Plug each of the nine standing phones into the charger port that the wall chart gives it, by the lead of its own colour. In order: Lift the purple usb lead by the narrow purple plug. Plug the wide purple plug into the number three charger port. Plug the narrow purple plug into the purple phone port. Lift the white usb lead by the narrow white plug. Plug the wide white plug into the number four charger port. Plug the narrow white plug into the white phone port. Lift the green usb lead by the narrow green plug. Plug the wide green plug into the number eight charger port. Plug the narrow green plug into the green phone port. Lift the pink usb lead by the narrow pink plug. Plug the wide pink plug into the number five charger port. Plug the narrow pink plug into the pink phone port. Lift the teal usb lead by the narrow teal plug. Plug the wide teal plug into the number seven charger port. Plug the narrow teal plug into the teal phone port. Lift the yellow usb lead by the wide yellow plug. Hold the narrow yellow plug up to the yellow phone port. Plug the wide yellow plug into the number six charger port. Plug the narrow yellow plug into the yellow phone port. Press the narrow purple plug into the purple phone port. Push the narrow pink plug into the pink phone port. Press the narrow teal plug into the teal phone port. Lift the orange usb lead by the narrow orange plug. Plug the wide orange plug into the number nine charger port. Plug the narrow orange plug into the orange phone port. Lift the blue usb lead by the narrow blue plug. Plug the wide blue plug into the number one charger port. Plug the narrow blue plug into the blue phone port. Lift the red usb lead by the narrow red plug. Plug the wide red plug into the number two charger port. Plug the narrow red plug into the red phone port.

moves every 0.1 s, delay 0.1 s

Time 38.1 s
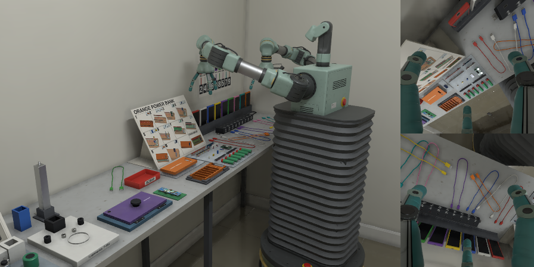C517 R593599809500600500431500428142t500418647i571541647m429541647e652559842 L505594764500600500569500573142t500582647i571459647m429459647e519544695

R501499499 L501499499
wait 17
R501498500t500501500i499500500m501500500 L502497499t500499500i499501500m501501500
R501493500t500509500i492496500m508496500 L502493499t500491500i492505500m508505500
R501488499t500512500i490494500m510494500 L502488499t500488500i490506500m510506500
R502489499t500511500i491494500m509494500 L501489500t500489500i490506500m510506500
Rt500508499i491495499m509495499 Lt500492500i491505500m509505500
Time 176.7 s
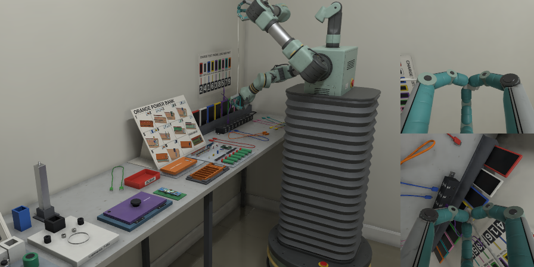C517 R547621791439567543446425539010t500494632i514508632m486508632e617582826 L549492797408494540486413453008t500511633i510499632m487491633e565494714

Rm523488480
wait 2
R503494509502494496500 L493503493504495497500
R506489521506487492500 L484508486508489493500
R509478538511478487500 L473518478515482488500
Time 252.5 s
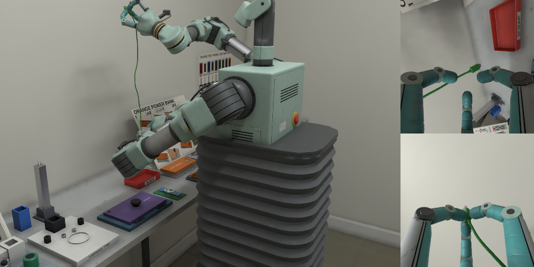C517 R430494622425458550465591523010t500490631i513505632m487505632e509513652 L443612613432556547557581486036t500526633i522487632m478487632e441608539

L506487497484509498500e470443511
L504488495485508498500e469437508
L504492495489505498500
L503495497
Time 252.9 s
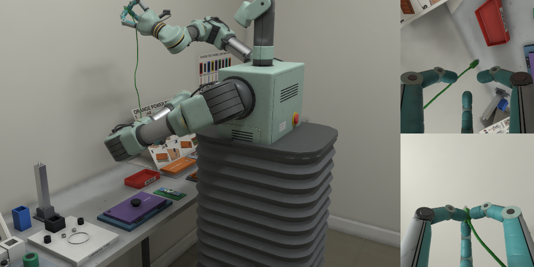C517 R430494622425458550465591523010t500490631i513505632m487505632e509513652 L444609612438566542556575466036t500526633i522487632m478487632e432589542

hold
hold
hold
hold
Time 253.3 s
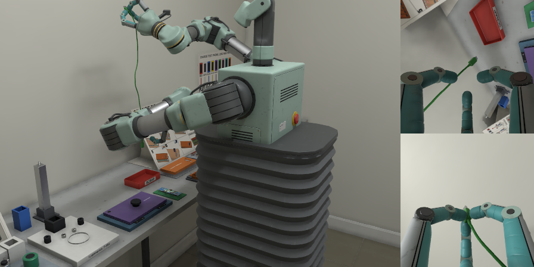C517 R430494622425458550465591523010t500490631i513505632m487505632e509513652 L444609612439568541556574462036t500526633i522487632m478487632e431587542

hold
L503498499
hold
L503498500
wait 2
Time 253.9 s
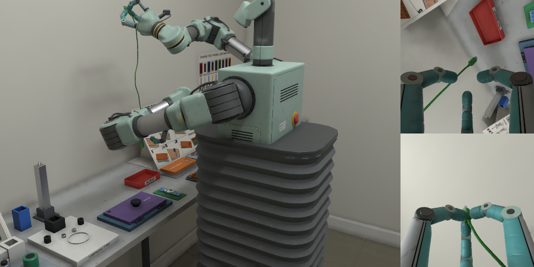C517 R430494622425458550465591523010t500490631i513505632m487505632e509513652 L444609612439568541556574463036t500526633i522487632m478487632e431587543

hold
L498507502e506518496
L494517505500499500500e509527493
L490524507500498500500e512533492
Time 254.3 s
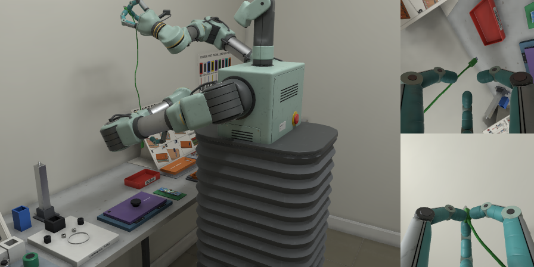C517 R430494622425458550465591523010t500490631i513505632m487505632e509513652 L443611613439568540557573463036t500526633i522487632m478487632e432590542

L489525508501498501500e511529492
L489525509501498501500e509523493
L491523508
L494515505501499501500
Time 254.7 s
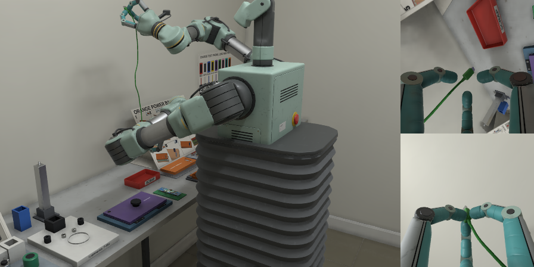C517 R429494622425458550465591523010t500490631i513505632m487505632e509513652 L439621616437567539557574465036t500526633i522487632m478487632e436599539

hold
L500501500
hold
hold
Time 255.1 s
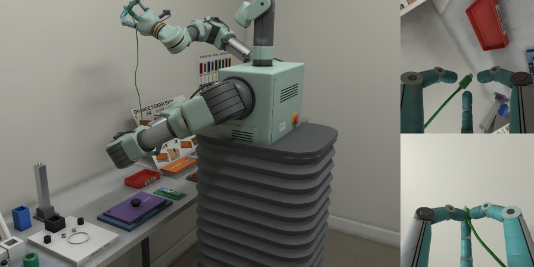C517 R430494622425458550465591523010t500490631i513505632m487505632e509513652 L438623617437567539557575465036t500526633i522487632m478487632e436600539

hold
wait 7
L502497500499508499500t500497500i498502500m502501500
L502496501499516498500t500498499i497502499m503502499
L501496501499515498500t500497500i498502500m502501500
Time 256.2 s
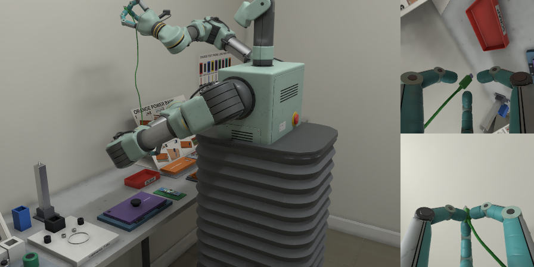C517 R430494622425458550465591523010t500490631i513505632m487505632e509513652 L438623617439567542556574462034t500525633i522487632m478487632e434598536

L501497501500509499500t500496500i496502500m504502500
Lm504502501
R502499500 L502498500t500497500i496502500
Lt500497500i496502500m504503500
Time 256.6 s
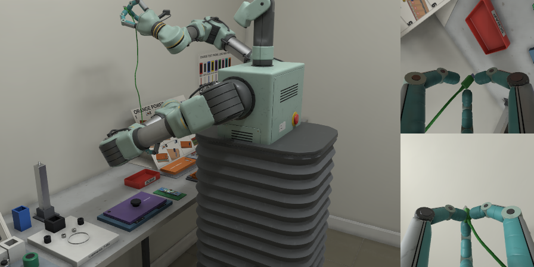C517 R429494622425458550465591524010t500490631i513505632m487505632e509513652 L438622618445568548552573456025t500521633i518490632m482490633e432597534

Lt500497500m503502500
Lt500499499i497501499m503502498
Lt500495497i493504495m508505495
Lt500499499i498501499m502501499
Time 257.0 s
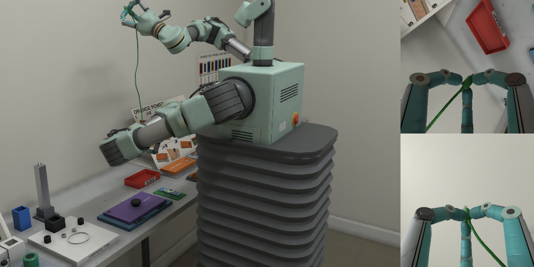C517 R430494622425458550465591523010t500490631i513505632m487505632e509513652 L438622618445568548552573456018t500518632i514491632m486492632e432597534

Lt500496498i495503497m506503497
Lt500496498i493503496m507503496
Lt500497498i494503496m506503496
Lt500498499i494502497m506502497
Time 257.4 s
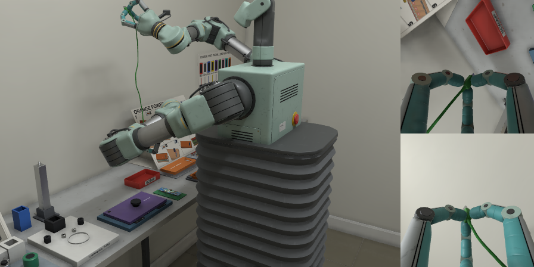C517 R430494622425458550465591523010t500490631i513505632m487505632e509513652 L438622618445568548552573456011t500514630i512494630m488494631e432597534

Lt500500501i496500499m504501499
Lt500502502i498499500m502500500
Li498498501m502499500
Li499499501m501499500
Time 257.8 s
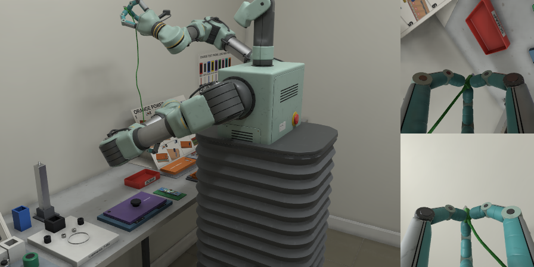C517 R430494622425458550465591523010t500490631i513505632m487505632e509513652 L438622618445568548552573456012t500514631i513494631m488494632e432597534

Lt500502501i500499500
Lt500501502i502498501m498498501
Lm498497501
Lm497497501
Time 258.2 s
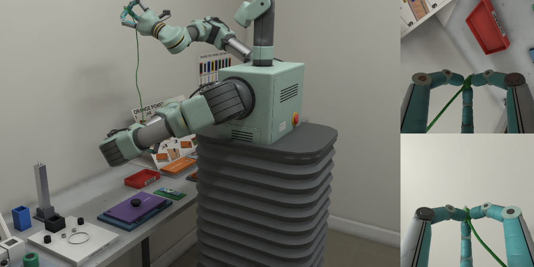C517 R430494622425458550465591523010t500490631i513505632m487505632e509513652 L438622618445568548552573456015t500516632i514492632m487493632e432597534

Lm499499500
hold
hold
L501499499
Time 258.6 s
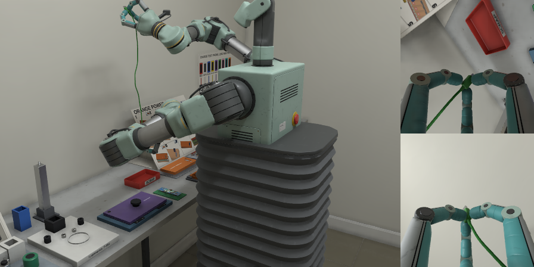C517 R430494622425458550465591523010t500490631i513505632m487505632e509513652 L438622618445568548552573456018t500516633i515492633m485491633e432597534

L501500499
hold
hold
hold
